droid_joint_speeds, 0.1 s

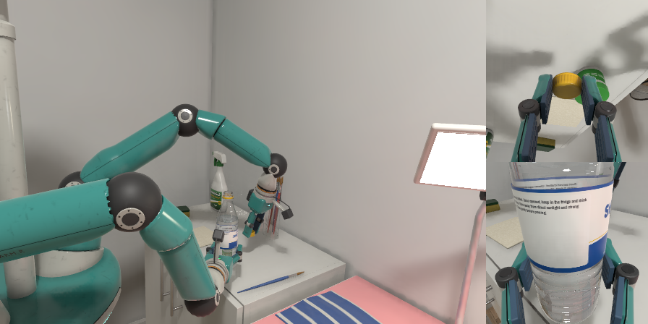R joints -26 77 92 112 65 11, 439 291 85, 0 100 0, 100 0 0, 59. L joints 16 41 77 -33 74 151, 490 414 97, -28 15 -95, -47 -88 0, 30. Torso joints 486. Camera 612 -500 488, -17 97 -18, 98 18 4

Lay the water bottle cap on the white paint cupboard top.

[0.00, 0.00, 0.00, 0.00, 0.00, 0.00, 0.43, 0.13, 0.29, 0.10, -0.12, -0.39, 0.14, 1.00, 0.000]
